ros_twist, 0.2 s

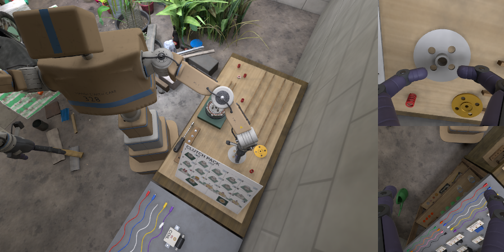R 340 -228 1274, 0 0 -100, 0 100 0, 126, tips 0 -74 146, 0 74 147. L 358 616 903, -1 0 -100, -91 41 1, 39, tips 0 30 130, 0 -26 130. Base. Camera 593 341 1961, -39 2 -92, 13 99 -4

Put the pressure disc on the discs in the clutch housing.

right_twist: {linear: {x: 0.000, y: 0.000, z: 0.000}, angular: {x: 0.00, y: 0.00, z: 0.00}}
right_gripper: {position: 0.126}
right_thumb: {thumb_x: 0.000, thumb_y: 0.000, thumb_z: 0.000}
right_index: {index_x: 0.000, index_y: 0.000, index_z: 0.000}
left_twist: {linear: {x: 0.013, y: 0.011, z: -0.034}, angular: {x: 0.00, y: 0.00, z: 0.00}}
left_gripper: {position: 0.037}
left_thumb: {thumb_x: 0.000, thumb_y: -0.013, thumb_z: 0.002}
left_index: {index_x: 0.000, index_y: 0.000, index_z: 0.000}
cmd_vel: {linear: {x: 0.000, y: 0.000}, angular: {z: 0.00}}
